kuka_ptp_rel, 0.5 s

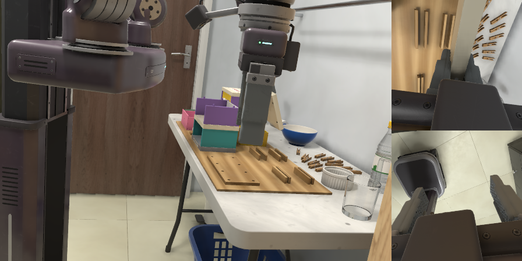R joints 38 14 28 102 0 37 -38, 343 -407 1021, 0 0 -100, 0 -100 0, 94. L joints 29 27 32 96 3 0 74, 471 415 954, 38 21 -90, 88 24 42, 20. Torso joints 768. Base. Camera 299 -908 1124, -5 97 -23, 99 8 11

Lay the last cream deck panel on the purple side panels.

R: PTP_REL {A1 -0.08, A2 -0.71, A3 1.82, A4 -1.27, A5 -0.04, A6 0.18, A7 0.12}
L: PTP_REL {A1 5.85, A2 -15.65, A3 7.31, A4 19.70, A5 -4.24, A6 -30.56, A7 2.62}
L: GRIP(0.0)
SET_torso({t1 1.4})
